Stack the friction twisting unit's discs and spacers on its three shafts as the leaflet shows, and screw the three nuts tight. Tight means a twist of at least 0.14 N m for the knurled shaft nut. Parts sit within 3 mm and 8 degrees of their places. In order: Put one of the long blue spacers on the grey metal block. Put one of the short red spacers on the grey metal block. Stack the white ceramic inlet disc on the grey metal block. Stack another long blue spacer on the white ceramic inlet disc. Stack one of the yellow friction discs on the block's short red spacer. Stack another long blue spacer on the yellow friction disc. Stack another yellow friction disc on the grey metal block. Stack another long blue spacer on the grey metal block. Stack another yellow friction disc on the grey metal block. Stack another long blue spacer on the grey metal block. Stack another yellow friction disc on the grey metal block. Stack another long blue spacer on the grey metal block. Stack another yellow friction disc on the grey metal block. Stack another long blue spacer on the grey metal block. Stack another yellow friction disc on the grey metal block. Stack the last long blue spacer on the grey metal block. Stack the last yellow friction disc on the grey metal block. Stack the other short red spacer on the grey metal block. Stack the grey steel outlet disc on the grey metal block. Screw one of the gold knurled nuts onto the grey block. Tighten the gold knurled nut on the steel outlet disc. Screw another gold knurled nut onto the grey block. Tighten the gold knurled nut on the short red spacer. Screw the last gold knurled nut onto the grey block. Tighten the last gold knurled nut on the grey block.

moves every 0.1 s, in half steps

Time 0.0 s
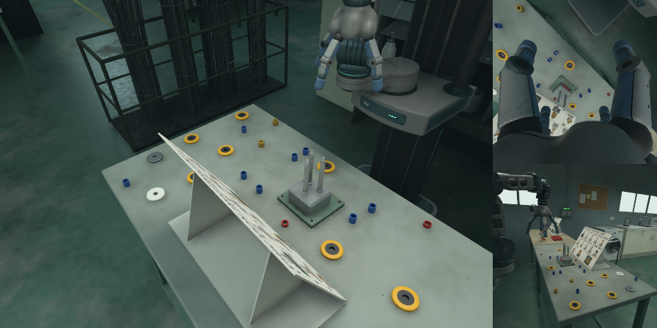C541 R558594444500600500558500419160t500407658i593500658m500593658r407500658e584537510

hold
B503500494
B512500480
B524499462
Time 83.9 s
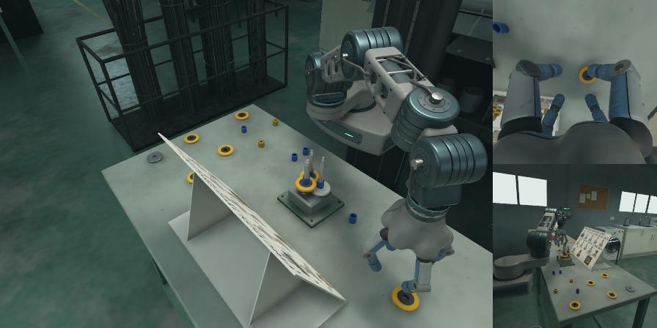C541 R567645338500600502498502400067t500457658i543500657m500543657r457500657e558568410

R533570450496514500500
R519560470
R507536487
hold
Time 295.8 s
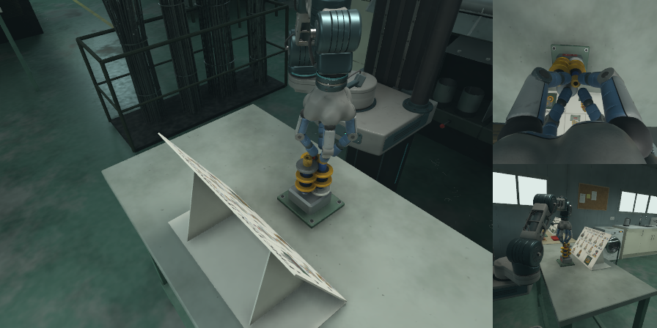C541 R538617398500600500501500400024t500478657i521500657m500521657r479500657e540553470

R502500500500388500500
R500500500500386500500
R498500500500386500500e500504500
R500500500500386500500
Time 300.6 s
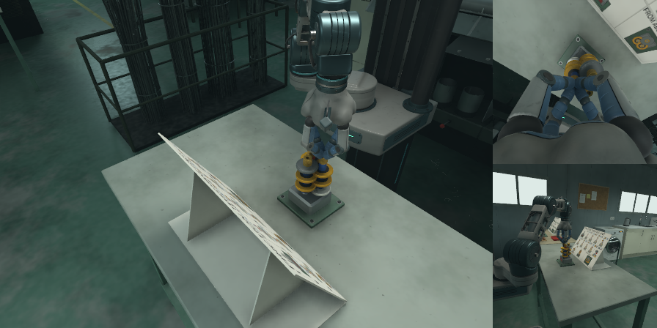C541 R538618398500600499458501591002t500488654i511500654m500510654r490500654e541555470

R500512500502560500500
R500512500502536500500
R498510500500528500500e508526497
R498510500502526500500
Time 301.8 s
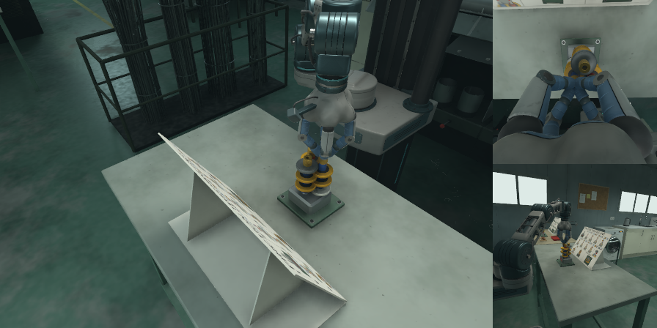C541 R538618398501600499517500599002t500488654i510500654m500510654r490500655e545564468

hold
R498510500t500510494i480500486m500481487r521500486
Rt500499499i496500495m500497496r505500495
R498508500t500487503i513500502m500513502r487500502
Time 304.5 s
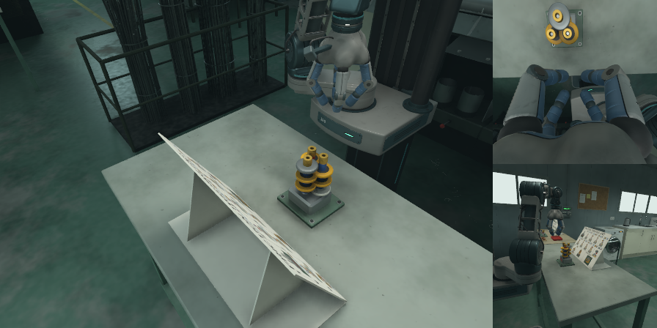C541 R548598420500600500518500598037t500471657i528500657m500528657r471500657e547542486

done
